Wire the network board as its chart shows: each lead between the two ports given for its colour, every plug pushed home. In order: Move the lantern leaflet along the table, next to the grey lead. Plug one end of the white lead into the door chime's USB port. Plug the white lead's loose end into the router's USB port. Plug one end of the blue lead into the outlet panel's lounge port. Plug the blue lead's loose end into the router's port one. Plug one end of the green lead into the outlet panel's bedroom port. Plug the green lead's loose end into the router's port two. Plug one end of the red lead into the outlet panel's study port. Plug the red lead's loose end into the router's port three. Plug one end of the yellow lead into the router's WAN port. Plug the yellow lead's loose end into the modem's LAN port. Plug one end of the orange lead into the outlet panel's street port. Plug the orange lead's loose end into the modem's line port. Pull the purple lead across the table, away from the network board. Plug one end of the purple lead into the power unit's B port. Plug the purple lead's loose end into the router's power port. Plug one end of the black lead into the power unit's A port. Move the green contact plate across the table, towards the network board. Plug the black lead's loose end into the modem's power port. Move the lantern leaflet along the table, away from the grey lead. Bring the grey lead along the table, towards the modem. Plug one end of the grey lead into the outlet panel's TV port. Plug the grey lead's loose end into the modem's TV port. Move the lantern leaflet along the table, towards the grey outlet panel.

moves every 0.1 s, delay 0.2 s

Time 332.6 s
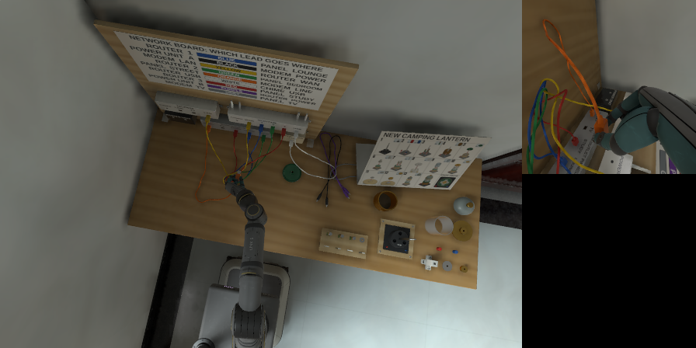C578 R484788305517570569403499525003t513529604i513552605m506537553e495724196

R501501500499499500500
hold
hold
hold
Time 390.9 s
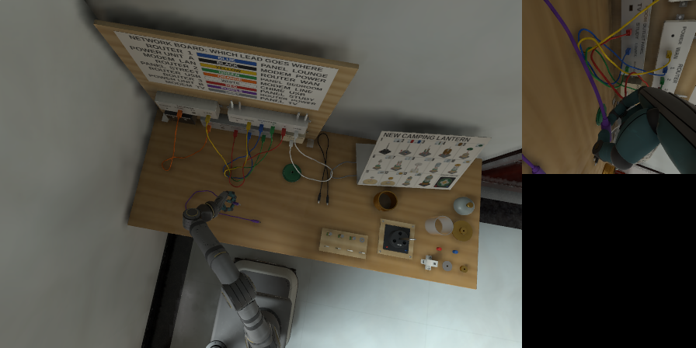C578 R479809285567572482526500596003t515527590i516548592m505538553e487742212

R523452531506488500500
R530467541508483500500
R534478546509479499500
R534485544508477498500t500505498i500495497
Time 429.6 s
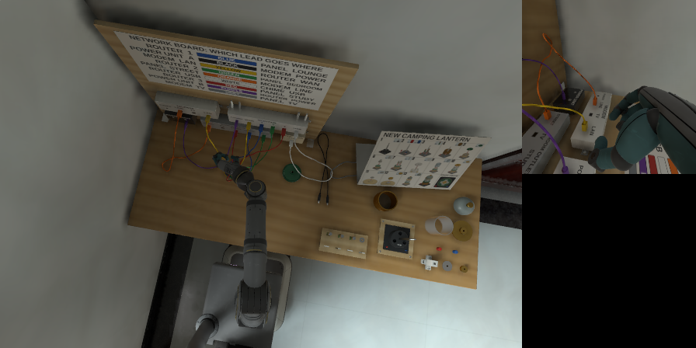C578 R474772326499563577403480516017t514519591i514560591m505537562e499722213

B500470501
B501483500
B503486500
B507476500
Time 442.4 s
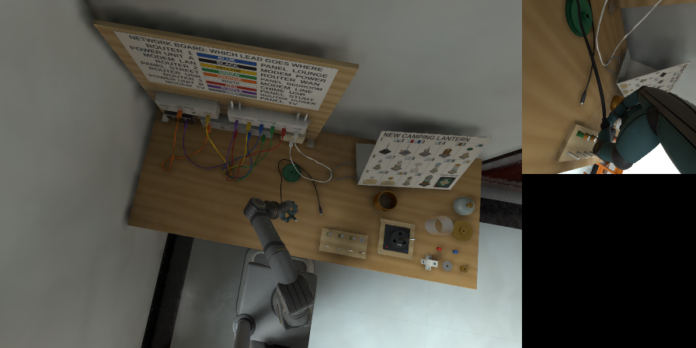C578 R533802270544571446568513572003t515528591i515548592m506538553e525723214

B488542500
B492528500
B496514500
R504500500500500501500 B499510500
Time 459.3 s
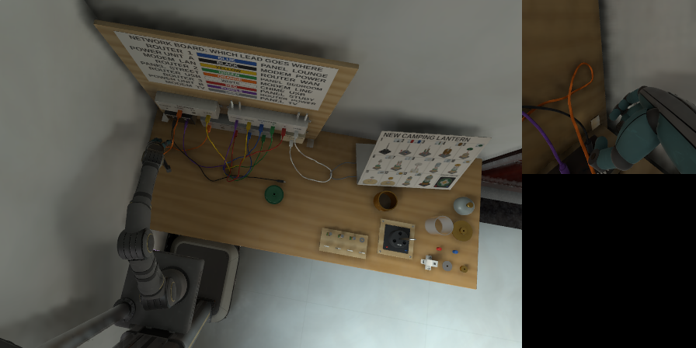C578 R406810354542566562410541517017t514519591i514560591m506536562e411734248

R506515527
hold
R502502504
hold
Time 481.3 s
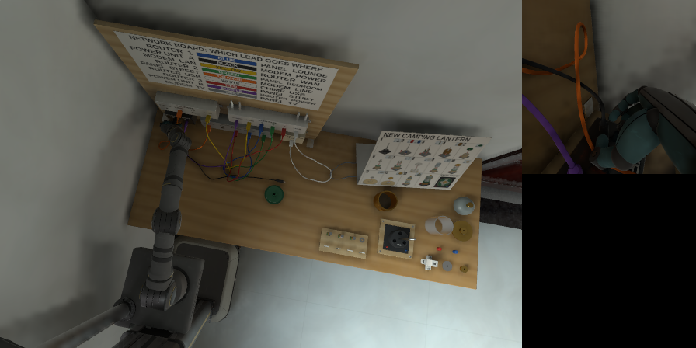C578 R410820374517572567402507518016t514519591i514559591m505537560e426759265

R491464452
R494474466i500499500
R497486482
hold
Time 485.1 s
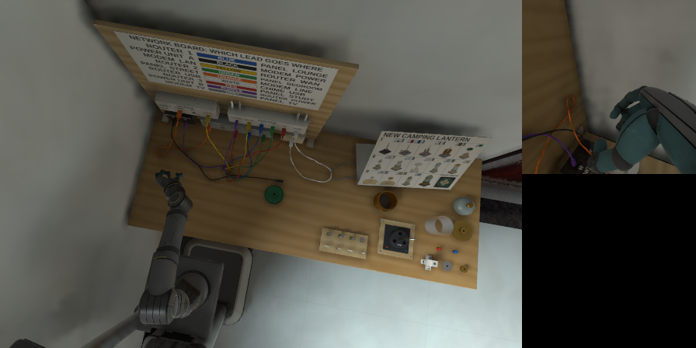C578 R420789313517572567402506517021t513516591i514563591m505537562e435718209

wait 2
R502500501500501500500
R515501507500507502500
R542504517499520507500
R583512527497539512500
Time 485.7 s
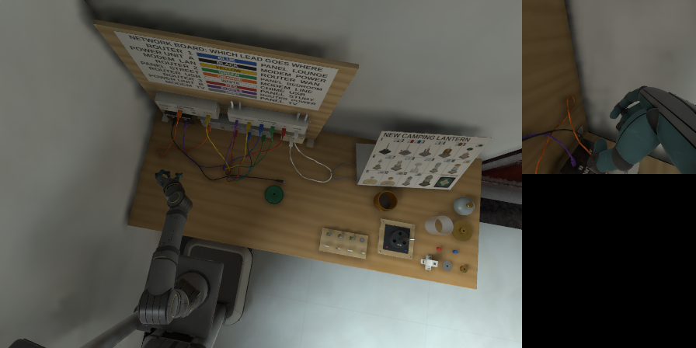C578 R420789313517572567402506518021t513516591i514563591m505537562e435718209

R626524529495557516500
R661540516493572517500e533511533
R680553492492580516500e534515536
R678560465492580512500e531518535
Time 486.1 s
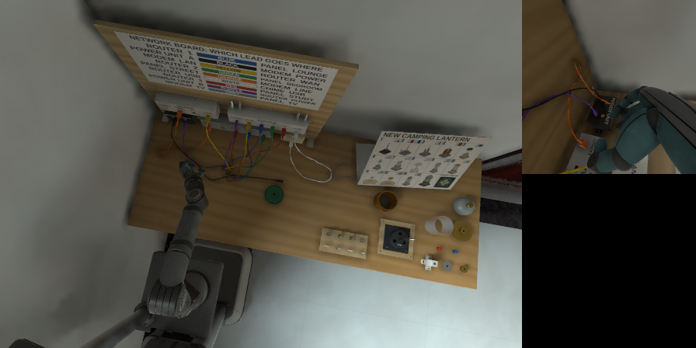C578 R448793321534578553419496559021t513516591i514563591m505537562e440719214

R657556445492573506500e528518530
R621544441493558502500e522516523
R578526454495538499500e514511514
R539512474497520499500e507505507
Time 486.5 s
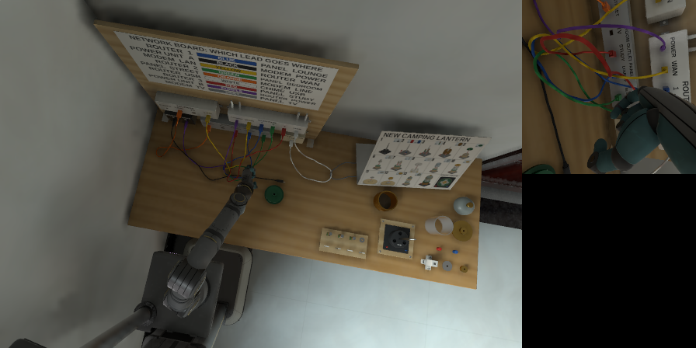C578 R504813308549587506494497600021t513516591i514563591m505537562e452724225

R515503490
hold
hold
hold
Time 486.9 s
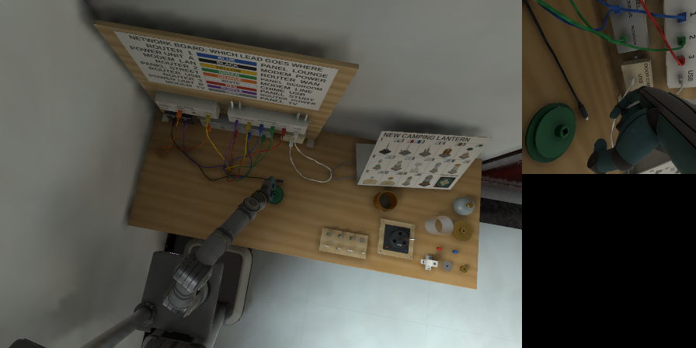C578 R519818299549587491518500598021t513516591i514563591m505537562e455727228

R500501500t500501500
R502510499i500499500e510504499
R503520498e522508497
R506529497500500499500e532513495
R507533497e535516497
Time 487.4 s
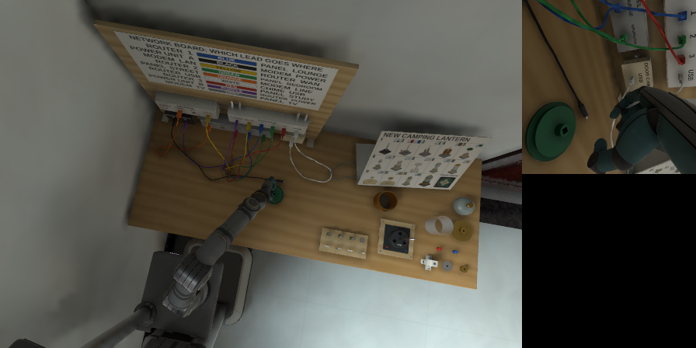C578 R519818299549587490519500598021t513517591i514563591m505537562e456727229

R506534498e533518499
R504531499501500500500e527517500
R502525500
R501519500
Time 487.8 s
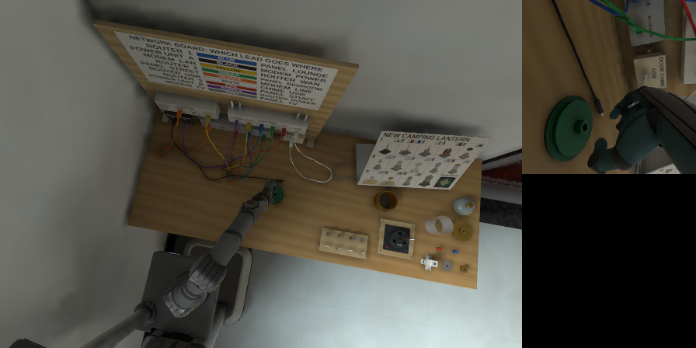C578 R521829297549586490519501598020t513517591i514562591m505537562e466732228

R500513500
R500507500
hold
hold
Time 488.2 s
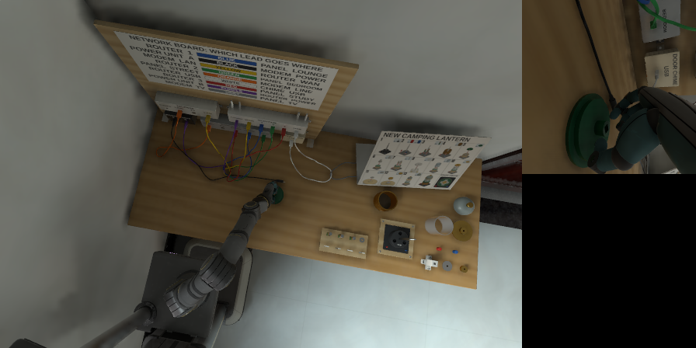C578 R521836297549587491519500598020t513517591i514562591m505537562e472736228

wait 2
Rt500502500i500498500
Rt501504500i500495500
Rt501504500
Rt501504500i501495500
Ri500495500
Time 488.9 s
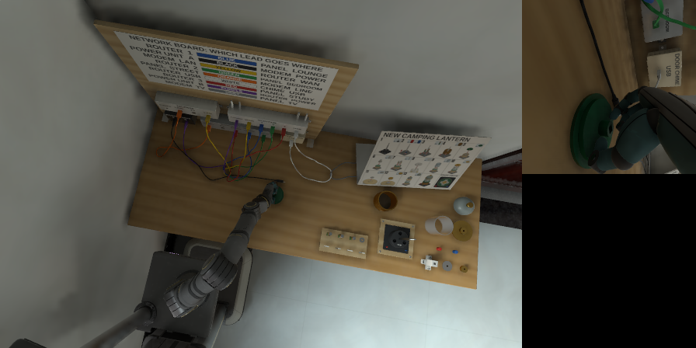C578 R521837297549587491519500598018t514518591i514561591m505537562e473737228

Rt500502500
Rt500502500i501495501
Rt500503500i501495500
Rt500503500i500495500
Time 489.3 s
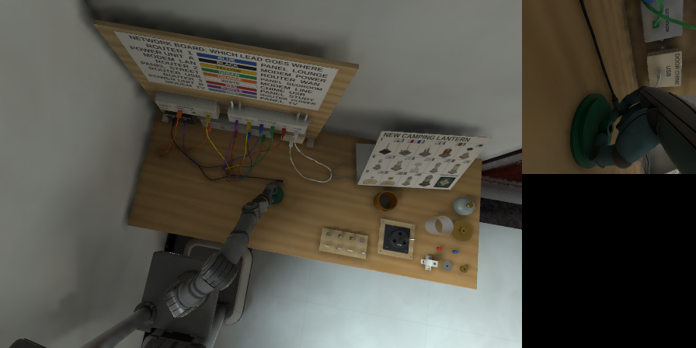C578 R521837297549587491519500598010t515522591i515554591m505536562e473737228

Rt500500499i500499499
Rt500502498i500497498m500500499
Rt500505497i501495497m500500497
Rt501504498i501497498
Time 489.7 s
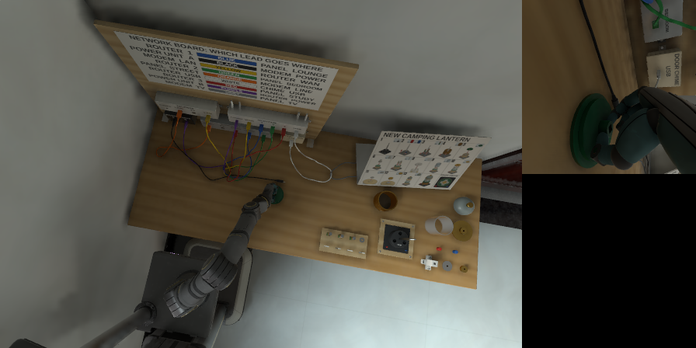C578 R521837297549587491519500598008t514524591i515551592m505536562e472737228

Rt500501499i500498499m500500497
Rm500500497
hold
Rm500500498
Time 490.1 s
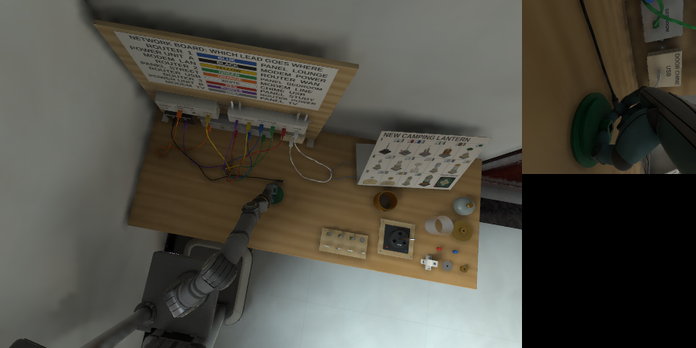C578 R521837297549587491519500598007t515525590i515551591m505537559e473737228

hold
R500499500
R501491500
R502483502
R511479512500501500500
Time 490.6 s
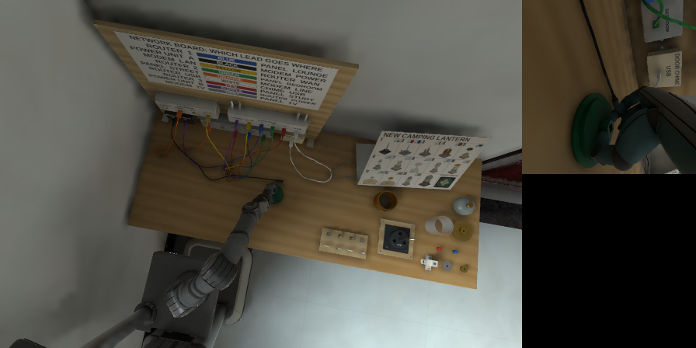C578 R521837297549587491519500598007t515524590i515551591m505537556e473737228

R520481524500503500500
R524487530500503500500
R522493529500503500500t500501500
R519497524500503500500i501497499
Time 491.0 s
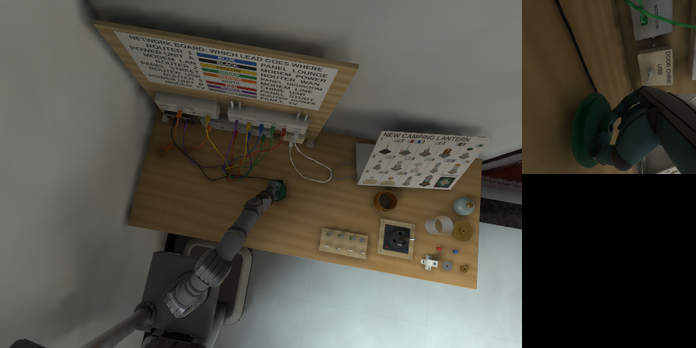C578 R526831301549587489521500598007t515525590i515551591m505537556e468735231

R519497524t500502499i501496498m500501499e463528549
R523497529501503499500t500503499i501495498m500500498e468539548
R530498536501503498500t500504498m500500498
R529506535500503498500m500500498
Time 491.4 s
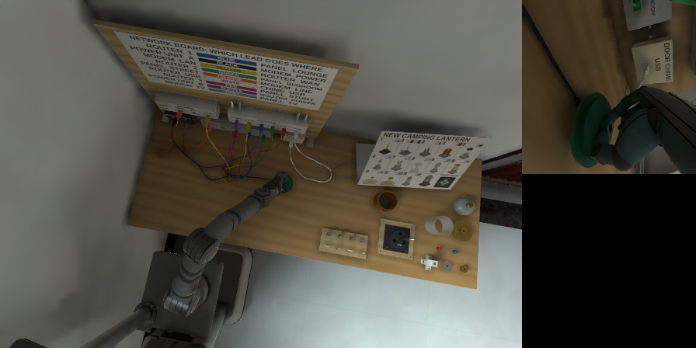C578 R532830309548587488524500597007t515525590i515551591m505537556e458742246

R523515528500503499500
R514520517t500505498i501493497m500501499
R508518507m500501499
R504512502
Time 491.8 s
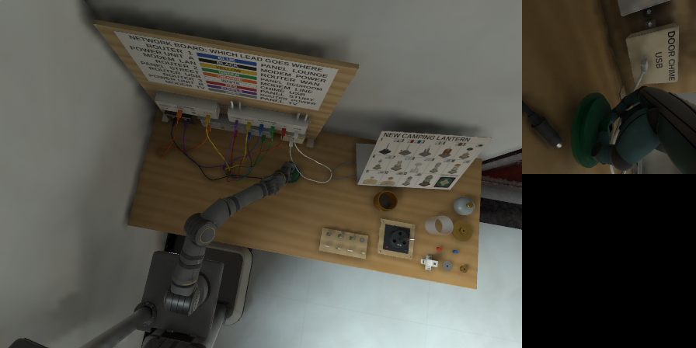C578 R540833320548587487527500596006t515525590i515551591m505537554e454758258

Rt501503499i501495499
Rt500502499i500496499m500499501
Rm500499502
Rt500503499i501496498
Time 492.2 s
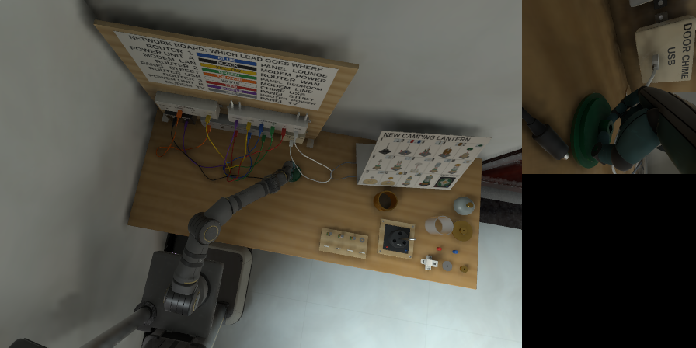C578 R542837322548587487528499596007t515525590i515551592m505538553e456764260

Rm500500502
hold
hold
R500500499
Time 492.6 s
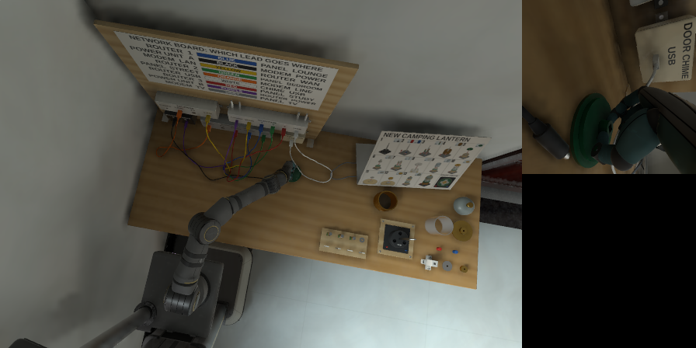C578 R542837321548587487528499596007t515525591i515551592m505537555e456763260

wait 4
Rt500502499i500498499m500500501
Rt499497501i499504499m500499504
Rt499493500i499510500m500499506
Rt499493500i499510500m500500505
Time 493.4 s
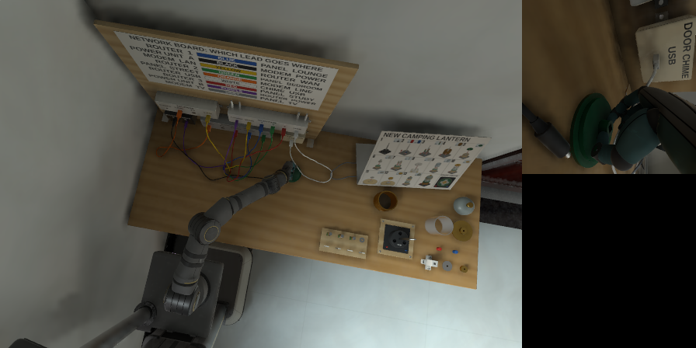C578 R542837321548587487528499596007t515525591i515551592m505537556e456763260

hold
hold
Rm500500501
hold
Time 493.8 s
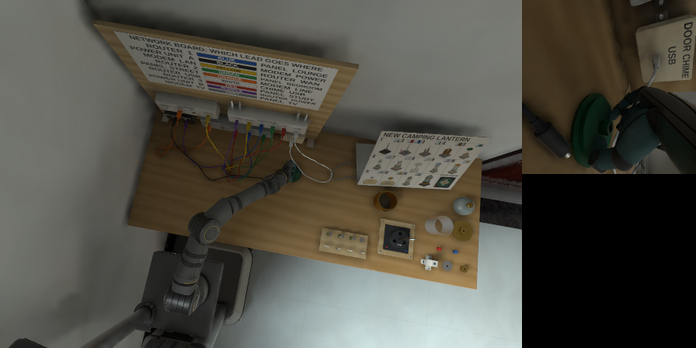C578 R542837321548587487528499596018t514518591i514561592m505537562e456763260

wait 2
R499494499
R498486499
R492476495
R484470491
R476467486
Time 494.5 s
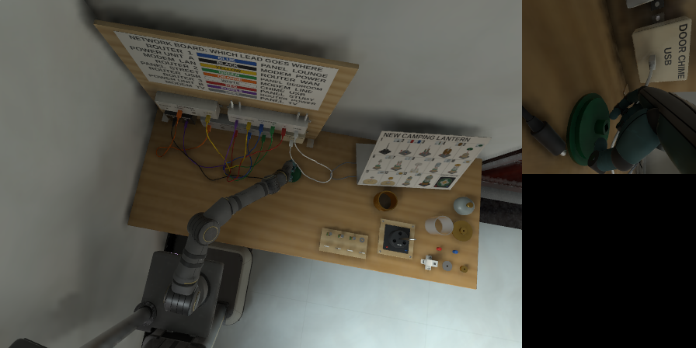C578 R541834321548587487528499596019t514517591i514562592m505536562e456762259

R472468484
R477476486499500500500
hold
R495495496
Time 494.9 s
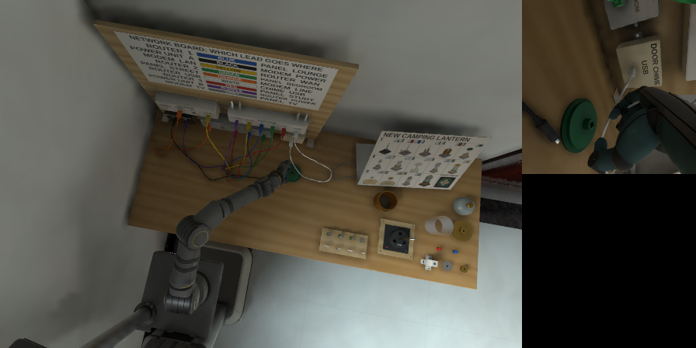C578 R534824317549586487527499596019t514517591i514562592m505537562e449751256

hold
hold
hold
R494509498499498494500t500501499i500499499
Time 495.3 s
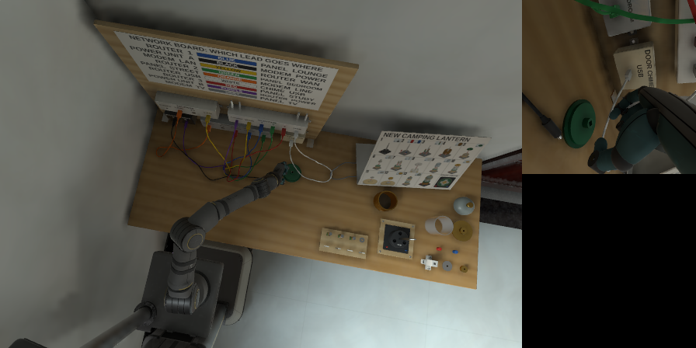C578 R531822315548586486527500596019t514517591i514562592m505537562e446747255

R487520496497495487500t500504499i500496499m500500499
R481527493495494483500t500502500i500498500m499500500
R480524494495494481500t500502500i500498500m500500499
R483515497496495485500t500499500i500501500m500500501e522491485
Re513496492
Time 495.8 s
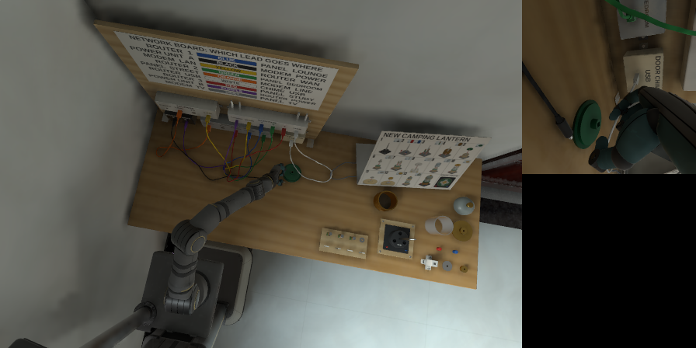C578 R529827314558580486524500597016t514520590i514559591m505537562e449744251

R496502501500498497500
hold
hold
R500499500
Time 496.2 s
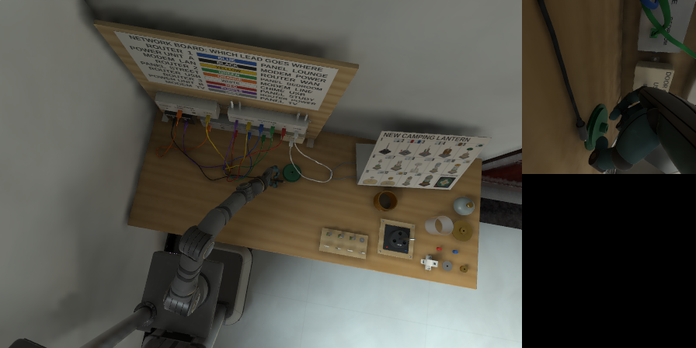C578 R525830314569571486519500598017t514519590i514560591m505537563e455742248

R501502500
R503511499500498500500
R505519498500497500500
R506522498
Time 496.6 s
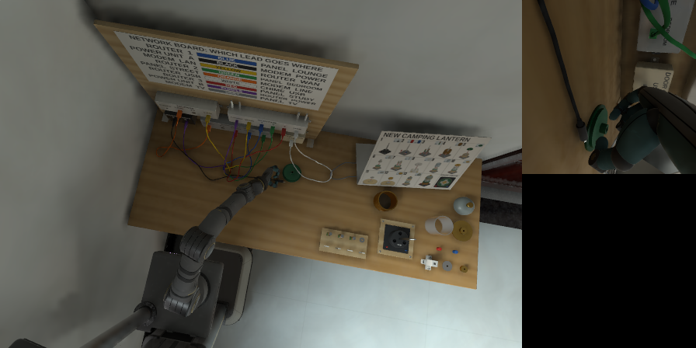C578 R525831314568572487519500598017t513519590i514560591m505537563e455742247

R505519498
R503515499
R502511499
hold
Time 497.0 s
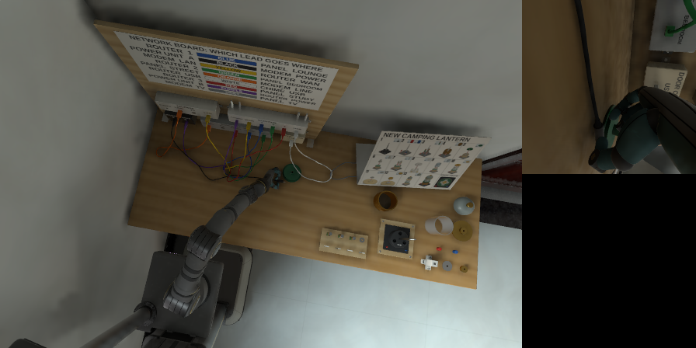C578 R527837313569572489516500599017t513519590i514560591m505537563e460745248

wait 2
Rt501503501i500497501
Rt501504501i500496501
Rt501504500i500495500
Rt501503500i501495500
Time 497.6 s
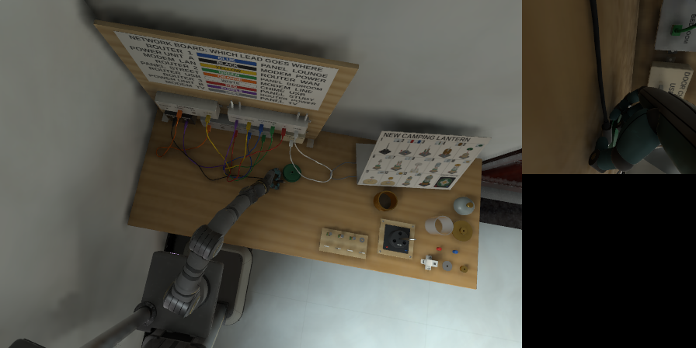C578 R527839313569572489516500599017t513519590i514560591m505537563e461746248

Ri501495500
Rt501502500i501495500
Rt501502500i501495500
Rt501503500i501495500
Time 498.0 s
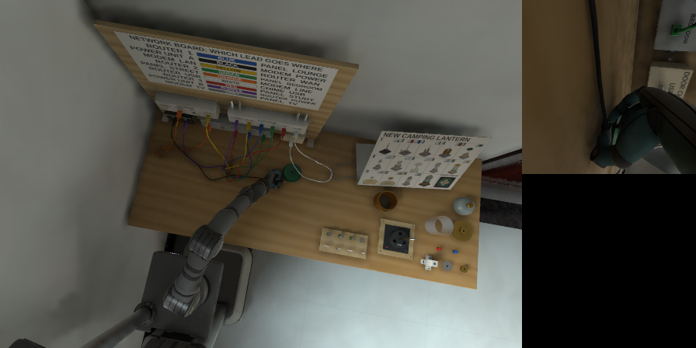C578 R527839313569572489516499599010t514523590i515555592m505537563e461746248

Rt500503500i500495500
Rt500503500i500495500
Rt500503500i500495500
Rt501501500i501495500
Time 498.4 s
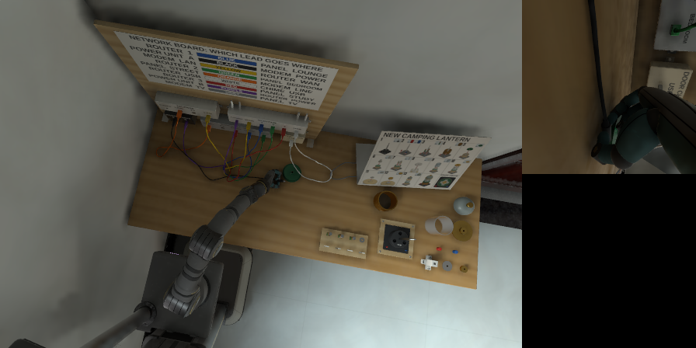C578 R527839313569572489516499599005t514526591i515550592m505537563e461746248

Rt501501499i501497499m500500499
Rt501504497i501495496m500500497
Rt501508495i502492494
Rm500500497
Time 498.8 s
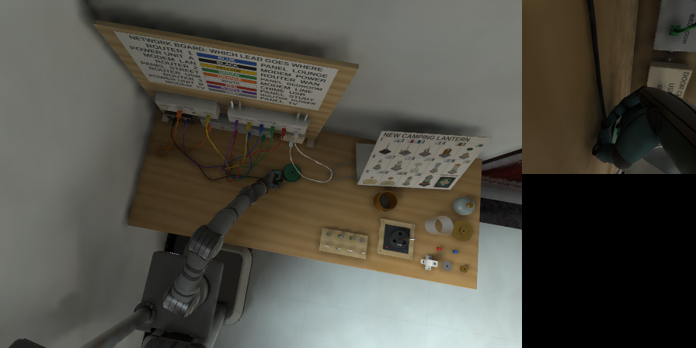C578 R527839313569572489516499599003t515526591i515548592m505537563e461746248

R500502500t501509497i502491496m500500497
hold
Ri500491496m500500497
hold
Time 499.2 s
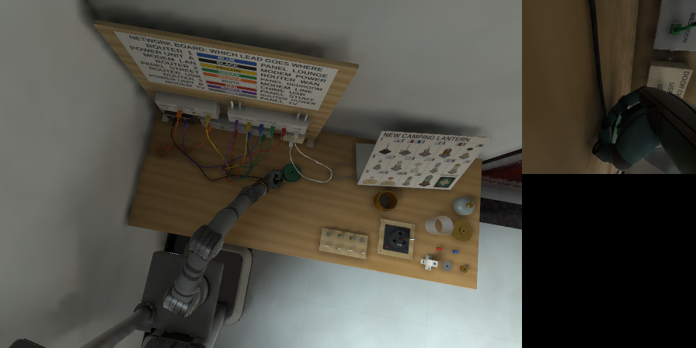C578 R527839313569572489517499599002t515527589i517547591m505537559e461746248

R498500499
R498487498499501500500m500500498
R494473494499502500500
R482460485t501507497i499493496m500500498
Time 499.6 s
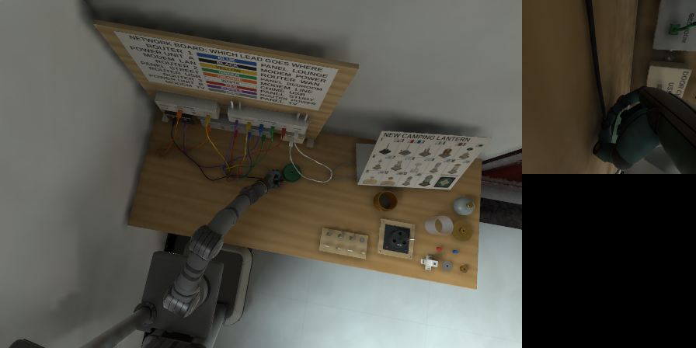C578 R527839313569572489516499599002t514528590i517547592m505537556e461746248

R468457475500502500500t501504498i499496497m500501498
R457460466
R450465463t501506497i501495497
R445470465t501507497i501494497
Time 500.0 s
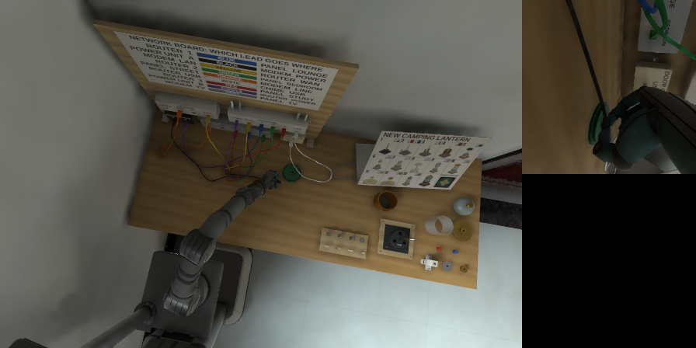C578 R522828309569572488518500598003t515527590i515547592m505537554e454738244

R441472471i501493496
R437474481t501509496i501492496
R434475490i502491495
R433476497
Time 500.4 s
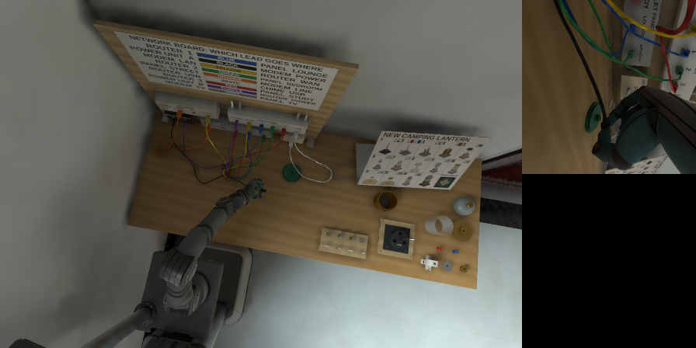C578 R505817298569572488518499598003t515527590i515547592m505538553e444725230

R431477501499499500500t501510496
R431477504500496500500i501491495
R431479506501492500500
R433480508503486500500
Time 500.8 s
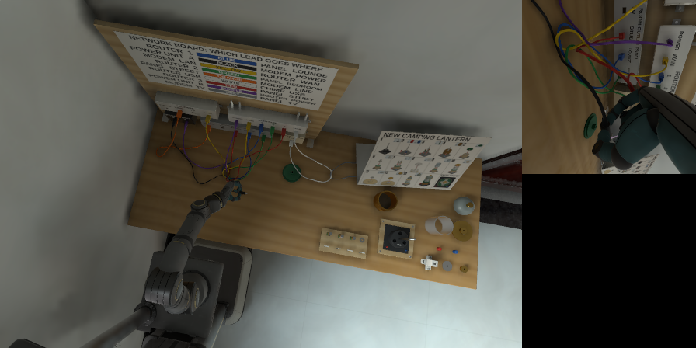C578 R483809296569572488518499598003t515527590i517547592m505538553e437720219

R436483510504481500500i501490494
R440485511505478500500
R443486511506477501500
R446487511506476501500t500508497i501492496
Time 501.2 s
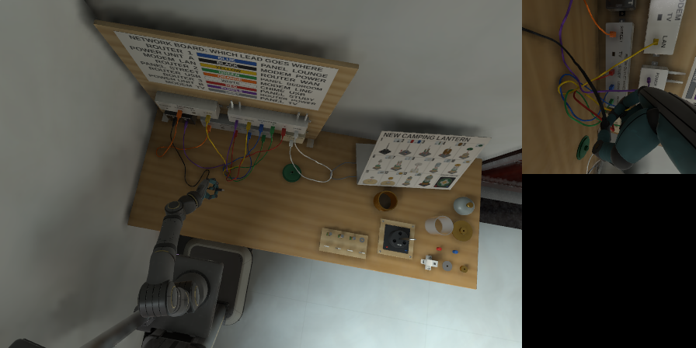C578 R460802299570571499505496600003t515527591i516547592m505538553e434719212

R447487511506476502500t500506497i501494497
R447487512506476502500
R447487512506476503500t500505498
R447488512506476503500t500506497
